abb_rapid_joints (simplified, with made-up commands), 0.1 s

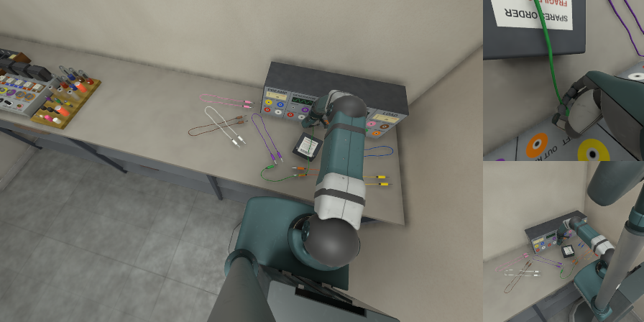R joints 2 78 63 22 -114, 719 -55 891, 46 -56 -69, -11 73 -67, 0, tips 20 37 105, 20 52 107, 7 44 64. Torso joints 850. Base. Camera -6 188 1778, 40 11 -91, 26 -96 0
MoveAbsJ [1.5,78.4,62.5,21.8,-113.7], v10, fine, tool0;
g_MoveTo 0.0;
Set_thumb [20.3,36.8,104.6];
Set_index [19.6,52.5,106.7];
Set_middle [6.6,44.3,63.6];
Set_torso [849.5];
Set_base [0.0,0.0,0.0];

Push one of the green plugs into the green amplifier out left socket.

MoveAbsJ [1.5,79.6,59.3,23.3,-113.7], v150, fine, tool0;
g_MoveTo 0.2;
Set_thumb [19.3,47.8,99.6];
Set_index [21.4,41.3,100.9];
Set_middle [6.6,44.8,63.1];
Set_base [0.2,0.0,0.0];
